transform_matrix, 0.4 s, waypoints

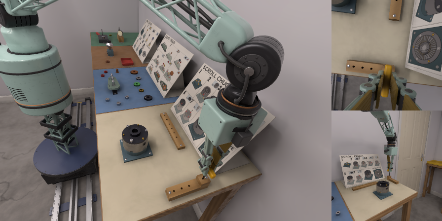R -318 -1012 980, 0 0 -100, 58 -81 0, 14. Base. Camera -640 -920 1419, 77 15 -62, 27 -96 9
matrix: 0.813 0.583 -0.002 -0.318 0.583 -0.813 -0.002 -1.012 -0.003 0.001 -1.000 0.980; gripper: 0.014
base: 0.000 0.000 0.000

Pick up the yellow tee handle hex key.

matrix: 0.797 0.604 -0.002 -0.316 0.604 -0.797 -0.003 -1.008 -0.003 0.001 -1.000 1.020; gripper: 0.011
